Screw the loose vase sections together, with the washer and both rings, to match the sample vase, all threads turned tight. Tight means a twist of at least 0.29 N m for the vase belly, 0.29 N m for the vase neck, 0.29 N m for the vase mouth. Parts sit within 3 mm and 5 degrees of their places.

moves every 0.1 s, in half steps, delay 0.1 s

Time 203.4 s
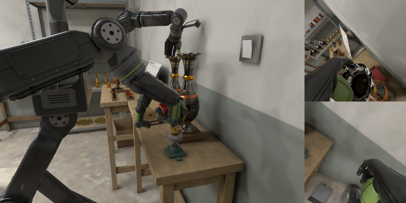C517 R506549348500600500600500505027t517518606i516576608m506544574r490540566l479539559e422521304 L535523516500600500514500401096t515521618i521385619m504384620r487384616l473390598e469475523

hold
Lt500490505i500512506m500513505r500511506l499513508
L497498503t500488506
Lt500490505i500512505m500512504r500511505l500507504
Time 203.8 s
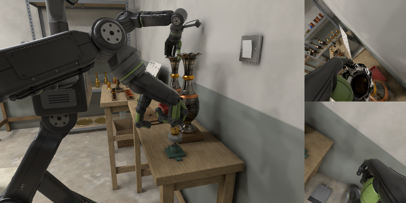C517 R507549348500600500600500505027t517518606i516576608m506544574r490540566l479539559e422521304 L535523516500600500514500401096t515520619i521387620m504386621r487386617l473392600e469475523

L494500504t500499501i500499500m500509502r500511501l500503502
L495508502t500501499r500505500
L497514503m500505500r500504500
L498512504500520500500t499490503i500506502m500499500l500498499
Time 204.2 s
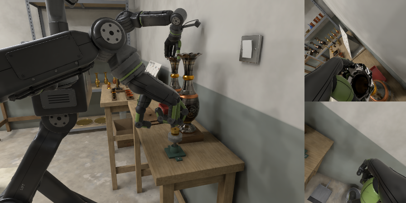C517 R506549348500600500600500505027t517518606i516576608m506544574r490540566l479539559e422521304 L535523516500600500514500401096t516518621i521390622m504401626r487401622l472403606e469475523

L497506503500558500500t499483505i500510503m500501500
L495506502500586500500t499482506i500510503
L494508504500596500500
L496510505500596500500t500487504i499508503m500499500r500499500
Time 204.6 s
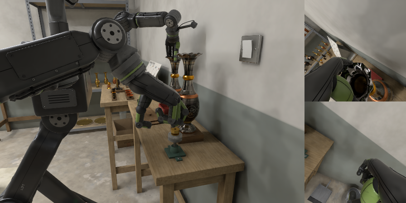C517 R507549348500600500600500505027t517518606i516576608m506544574r490540566l479539559e423521304 L535524516500600500478500402096t515516621i522391622m504402626r487401622l472401605e463475531

L498512505500596500500t501490503i499507502
L498514505502596501500i499507503
L498514504503598499500
L498514504501598498500
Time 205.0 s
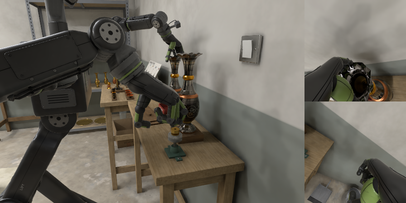C517 R506549348500600500600500505027t517518606i516576608m506544574r490540566l479539559e423521304 L535524516499600500420499440096t516517621i522390622m504401626r487400622l472401605e452481546

L498514505500596500500t498491503i499511504
L498516508500596500500
L499516506500596500500
L499516506500594500500
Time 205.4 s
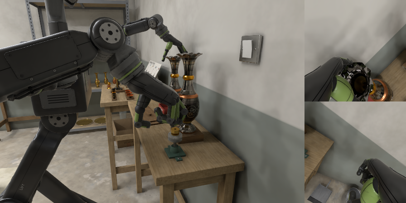C517 R506549348500600500600500505027t517518606i516576608m506544574r490540566l479539559e422521304 L535524515499600500400499507096t516518621i521388622m504401626r487400622l472401605e446491555

L501516507498596499500
L501518507498596499500
L501516507500596500500
L499516506500596500500
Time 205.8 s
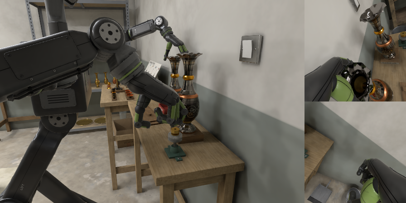C517 R506549348500600500600500505027t517518606i516576608m506544574r490540566l479539559e422521304 L535524516500600501428499570096t515519620i521389622m504401626r487400622l472401605e451498555

L500518504497570501500
hold
L499516506
L498516508500502500500
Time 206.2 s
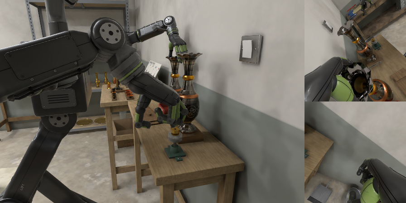C517 R506549348500600500600500505027t517518606i516576608m506544574r490540566l479539559e422521304 L535524515500600501469499595096t515519620i521389622m504401626r487400622l472401605e461501548

hold
hold
L504500506t501490504i500509503
L505498509t500495502i500504502
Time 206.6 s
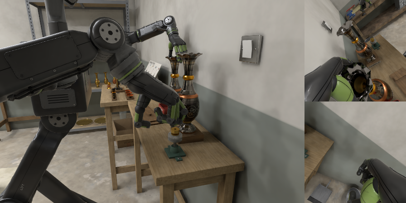C517 R506549348500600500600500505027t517518606i516576608m506544574r490540566l479539559e423521304 L534524516500600501469499595096t515519620i521389622m504401626r487400622l472401605e461501548

L505496509t500501499i500499499
L503490508498492499500t499504498i499497498m500497500r500497500l500498499
L499490506498458499500t500505497i499497497m500495500r500495500l500496498
L496494505500422500500t500506495i499491493m500484494r500485495l500489493
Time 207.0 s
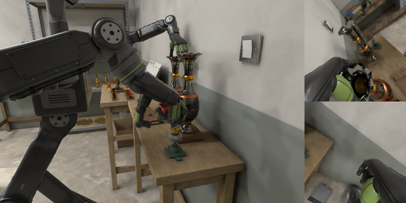C517 R507549348500600500600500505027t517518606i516576608m506544574r490540566l479539559e422521304 L536523517500600501467499594096t515522619i522388622m504401626r487400622l472400605e462500547

L494498504500404500500t499505496i500494494l500490493e433484542
L496498500501400498500t500498500i500494494r500490495
L496498498501400498500i500500499l499494496
L499498497498402499500t501495502i500503502m500499500l500496497
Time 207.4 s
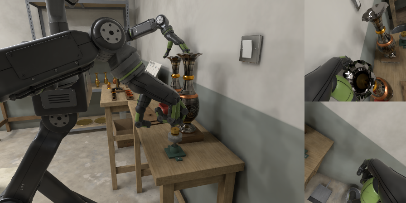C517 R506549348500600500600500505027t517518606i516576608m506544574r490540566l479539559e422521304 L536523517499600501417499556096t514527616i521382616m504386620r487385617l473392600e450497555

L500498500498400499500i500504503l499496497e492460490
L498498499500400500500t501499500
L498498499500400500500t500499500i500501501
L498498499500400500500e539454452
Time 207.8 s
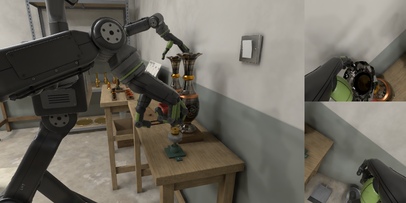C517 R506549348500600500600500505027t517518606i516576608m506544574r490540566l479539559e423521304 L536523517500600500401500485096t515522618i521384618m504385620r487384616l472389598e447489553

L500498500502400501500
L499498502502400501500
L497500501502400501500e561472429
L498500499501400503500e559470419
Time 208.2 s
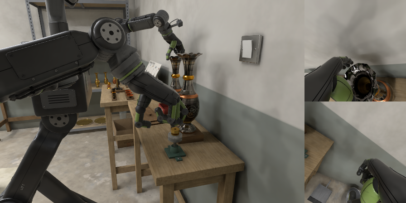C517 R506549348500600500600500505027t517518606i516576608m506544574r490540566l479539559e423522304 L536522517501600500437500423096t515521618i521385618m504385620r487384616l472389597e457481542

L498500499499398502500e553466408
L496498500500406500500e548478414
L496496500502442501500
L497498503499478502500
